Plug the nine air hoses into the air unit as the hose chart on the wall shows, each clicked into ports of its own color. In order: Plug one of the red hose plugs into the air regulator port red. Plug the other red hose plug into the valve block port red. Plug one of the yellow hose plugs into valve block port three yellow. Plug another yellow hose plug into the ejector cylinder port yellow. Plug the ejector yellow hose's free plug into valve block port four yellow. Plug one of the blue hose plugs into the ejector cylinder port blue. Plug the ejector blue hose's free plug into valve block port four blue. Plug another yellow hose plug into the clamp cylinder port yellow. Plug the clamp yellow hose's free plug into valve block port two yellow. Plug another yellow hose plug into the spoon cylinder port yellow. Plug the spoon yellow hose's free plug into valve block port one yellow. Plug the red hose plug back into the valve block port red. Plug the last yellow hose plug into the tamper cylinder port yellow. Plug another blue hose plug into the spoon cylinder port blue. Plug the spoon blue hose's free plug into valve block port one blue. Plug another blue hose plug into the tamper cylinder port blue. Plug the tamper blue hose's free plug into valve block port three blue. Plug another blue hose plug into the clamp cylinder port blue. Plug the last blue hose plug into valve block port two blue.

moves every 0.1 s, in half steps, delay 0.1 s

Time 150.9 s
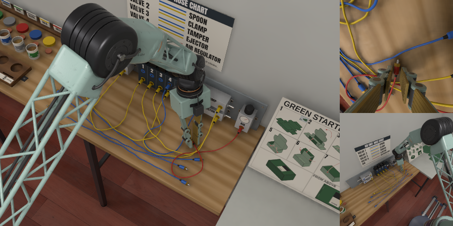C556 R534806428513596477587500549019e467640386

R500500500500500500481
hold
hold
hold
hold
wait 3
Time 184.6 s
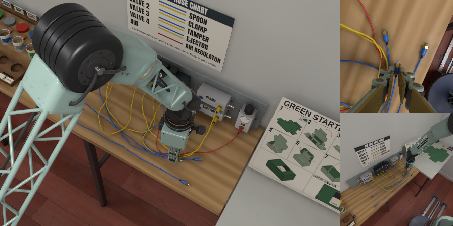C556 R513798411501600500478500403011e459620363

R440466613500444502500
R435468618500442502500
R436468616502442502500
R435470618504442503500
R435472618504442503500
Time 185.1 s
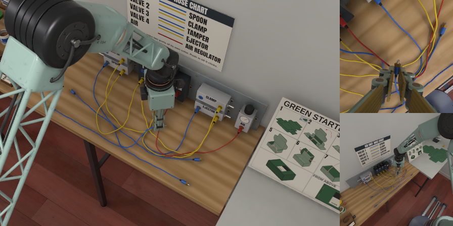C556 R497789441501600498530498405011e446621376

R433472618504442503500
R435474618504442503500
R435480620504442503500
R439490619504444503500
R455502609504450503500
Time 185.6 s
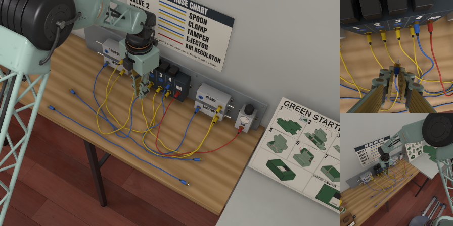C556 R480783472501600498574498433011e435626391

R475510595504460503500
R498512570506476503500
R514510546506490503500
R515508522
hold
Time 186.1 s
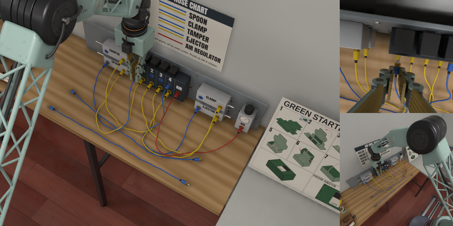C556 R478785489499600499586500449011e436635401

R502500498
hold
hold
hold
R503500505
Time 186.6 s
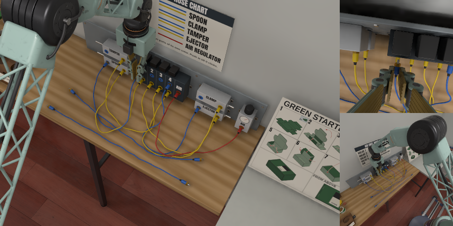C556 R479785488500600500586500449011e436635400

R507500509
R509502511
R507502511
R507500511
R507498511
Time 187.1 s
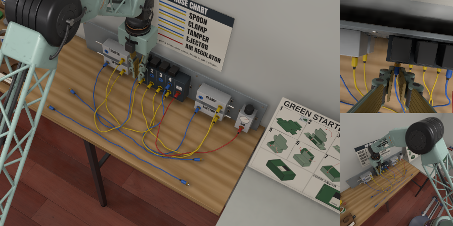C556 R480785491499600499586500449011e437637402

R510500514502500498500
R510500515
R512500516
R512500518
hold
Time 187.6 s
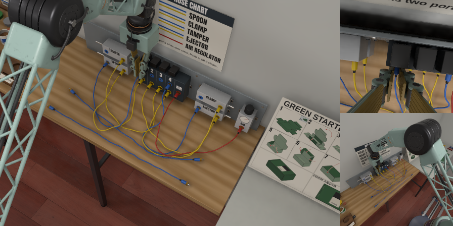C556 R481785493499600498586500449011e438639404

hold
R503500505
R502500500
R500500498
hold
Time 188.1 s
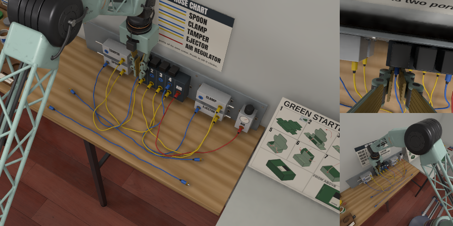C556 R481785493500600500586500449011e437637403

R500498498
hold
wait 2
R502498500500500500511
hold
hold
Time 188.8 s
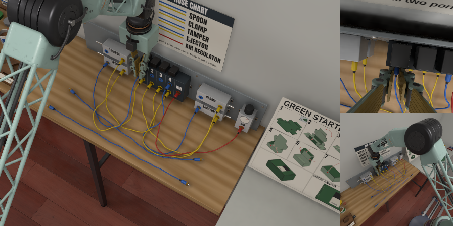C556 R481785493500600500586500449011e438638403

hold
hold
hold
R491484489
R481468475500496500500
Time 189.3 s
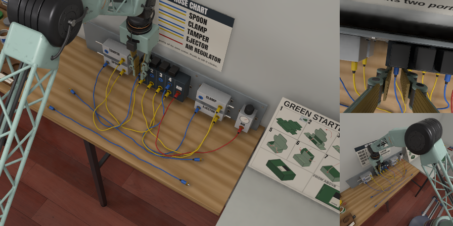C556 R481784492500600500586500449022e437637402

R455460464500478500500
R430470464498458500500
R407482475498446500500
R394492492498444500500
R389508499498442502500
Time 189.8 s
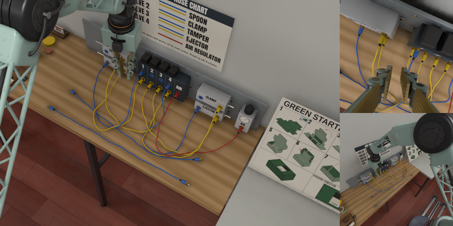C556 R462777485501600501599499483022e425625394

R391520501498442502500
R397534498498442502500
R401546499498442502500
R403554499497442504500
R405556499499442504500
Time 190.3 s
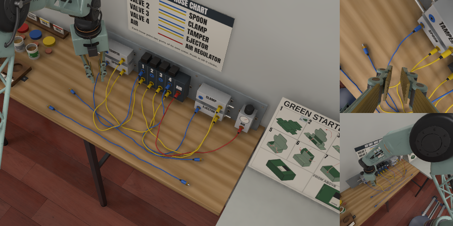C556 R435787485501600500593499536022e411625399

R407556499499444504500
R413550500500448502500
R429542500500460502500
R450528499502474502500
R474516498501488504500
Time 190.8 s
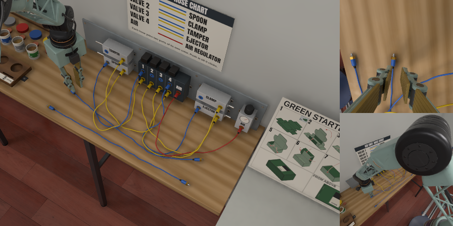C556 R415799485502600500571499570022e401628405

hold
hold
hold
R502518500
R504536499
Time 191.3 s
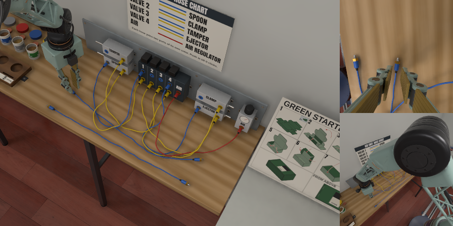C556 R414800484500600500570500571022e402629406

R504542501
R502528500
R498514500
hold
R500500500
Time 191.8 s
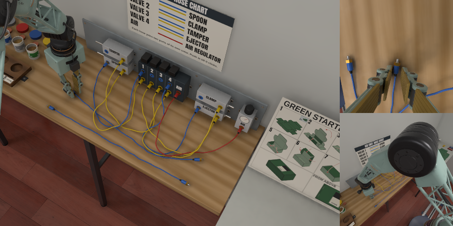C556 R414807484500600500570500571022e402633409

R500500500500500500478
hold
R500500500
hold
hold
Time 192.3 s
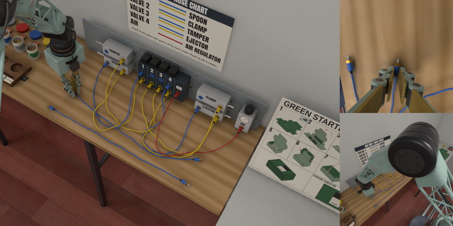C556 R414807484500600500570500571011e402633409

hold
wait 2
R500480500500508500500
R502460502500518500500
R511446510500534500500
R523452521500548500500
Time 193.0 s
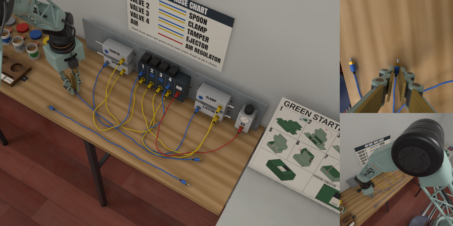C556 R415800485500600501579500561011e402629405

R532456531498556500500
R538462535498558500500
R540466536500558500500
R542466536500558500500
R541464538502556498500
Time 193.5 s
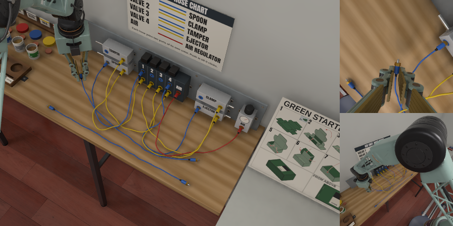C556 R424790494499600499599501513011e407630405

R541464538500556498500
R542464536500558498500
R539468538500558498500
R537480541502554498500
R536494545502548498500
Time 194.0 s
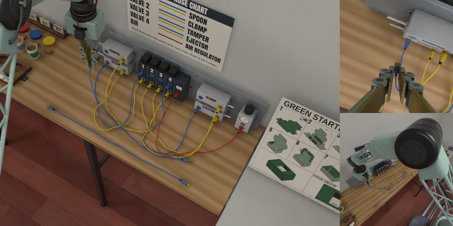C556 R435781504500600499592500461011e412633408

R533504543502532500500
R523508537
R511506522
hold
R500500498
